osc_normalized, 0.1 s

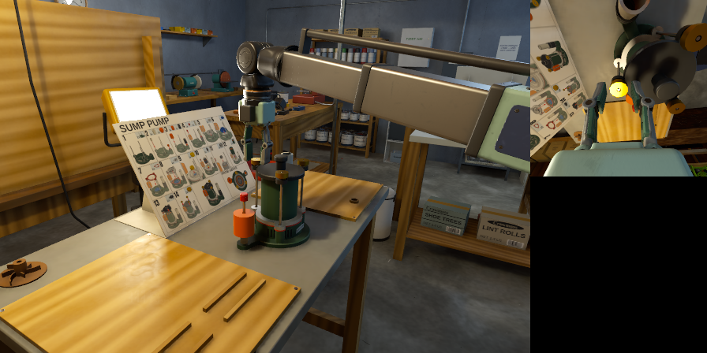R 808 -199 182, 0 0 -100, -100 8 0, 39. Base. Camera 372 487 406, 49 -81 -32, -86 -52 2

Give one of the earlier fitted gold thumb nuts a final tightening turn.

[0.000, 0.000, 0.000, -0.001, 0.000, 0.282, 0.18, 0.000, 0.000, 0.000]
